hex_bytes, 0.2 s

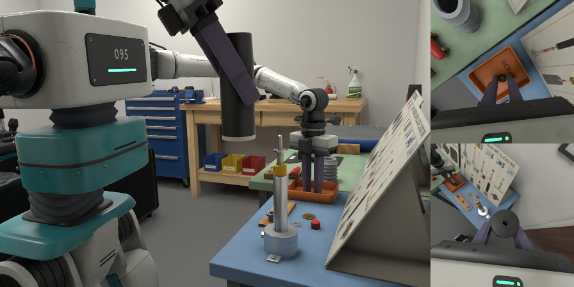R 41 35 522, 49 87 9, 18 0 -98, 49. L 260 349 951, 0 100 0, 61 0 -79, 25. Base. Camera 1167, -1 20 98, 100 4 0

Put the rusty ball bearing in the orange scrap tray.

800800800800800800B14800800800800800800B87800800800
